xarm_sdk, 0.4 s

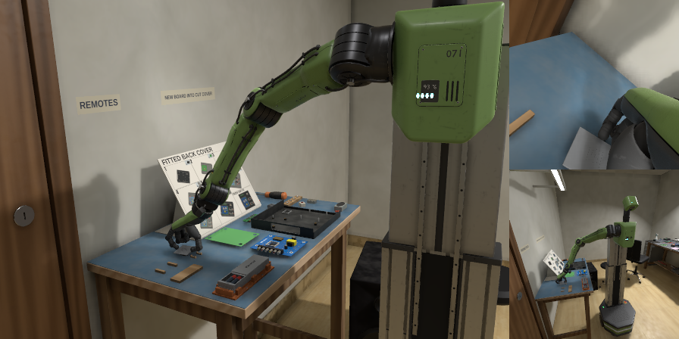R 3 -707 7, -1 0 -100, 11 -99 0, 26, tips 16 18 107, 16 76 108, 6 43 67, -10 41 59. Base. Camera 973 80 534, -85 -47 -22, -48 88 -3
arm.set_servo_cartesian([3.3, -706.7, 7.1, 180.0, 0.3, 6.2])
arm.set_gripper_position(231)
arm.move_thumb(16.4, 18.4, 107.0)
arm.move_index(16.1, 75.8, 107.7)
arm.move_middle(6.1, 43.3, 66.9)
arm.move_ring(-9.9, 40.8, 58.9)
base.move(0.0, 0.0, 0.0)

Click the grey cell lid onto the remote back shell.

arm.set_servo_cartesian([4.4, -706.1, 49.9, 179.9, -0.2, 6.2])
arm.set_gripper_position(102)
arm.move_thumb(16.4, 26.5, 104.8)
arm.move_index(17.2, 66.9, 104.8)
arm.move_middle(6.1, 44.3, 63.2)
arm.move_ring(-9.9, 42.6, 55.6)
